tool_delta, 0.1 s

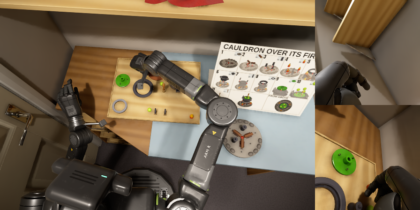R -107 862 521, 12 97 20, -86 0 51, 16, tips 15 25 125, 15 69 125, 6 43 74, -10 41 66, -21 39 59. L -388 774 406, -25 24 94, 9 97 -23, 22, tips 15 -21 124, 15 -72 125, 7 -43 74, -10 -40 66, -22 -39 60. Base. Camera 927, -4 93 37, 100 4 0

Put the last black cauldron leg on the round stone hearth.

R501500504500500500501t500500500i500500500m500499500r500500499l501500499 L500500500500500500501t500499500i500500500m500500500r500500499l501500499 B500500500
